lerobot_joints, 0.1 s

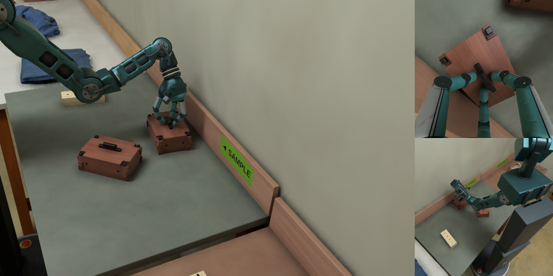R joints -28 34 82 -37 -102 -123, 530 165 85, -7 -2 -100, -73 68 4, 33, tips 0 -25 152, 22 13 153, -22 13 152. Torso joints 715. Base. Camera 560 -1072 860, 7 82 -56, 100 -4 7
{"j1.pos": -27.7, "j2.pos": 33.6, "j3.pos": 82.4, "j4.pos": -37.3, "j5.pos": -101.6, "j6.pos": -123.5, "grip.pos": 23, "thumb_x.pos": 0.0, "thumb_y.pos": -25.1, "thumb_z.pos": 152.4, "index_x.pos": 21.7, "index_y.pos": 12.5, "index_z.pos": 152.5, "middle_x.pos": -21.7, "middle_y.pos": 12.5, "middle_z.pos": 152.4, "t1.pos": 715.1, "forward.pos": 0.0, "left.pos": 0.0, "turn_left.pos": 0.0}

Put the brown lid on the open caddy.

{"j1.pos": -27.7, "j2.pos": 33.7, "j3.pos": 82.5, "j4.pos": -37.3, "j5.pos": -101.8, "j6.pos": -123.6, "grip.pos": 22, "thumb_x.pos": 0.0, "thumb_y.pos": -24.0, "thumb_z.pos": 152.3, "index_x.pos": 22.5, "index_y.pos": 12.5, "index_z.pos": 152.5, "middle_x.pos": -21.8, "middle_y.pos": 12.3, "middle_z.pos": 152.6, "t1.pos": 715.2, "forward.pos": 0.0, "left.pos": 0.0, "turn_left.pos": 0.0}
